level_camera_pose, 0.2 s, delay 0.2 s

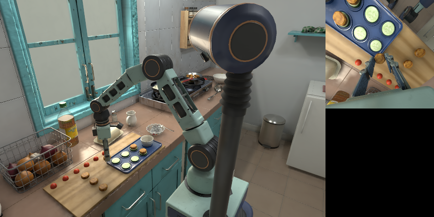R -285 671 887, 0 100 0, 31 0 -95, 37. Base. Camera 750, 0 42 91, 100 0 0
R429668472500600500531500405037 B500500500

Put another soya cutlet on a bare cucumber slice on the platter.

R442668481500600500531500405037
